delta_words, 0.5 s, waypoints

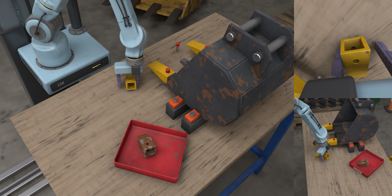R -44 783 769, 2 98 -21, -100 0 -9, 59. Camera 803, 0 75 66, 100 0 0

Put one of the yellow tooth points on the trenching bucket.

R down 1 close 42
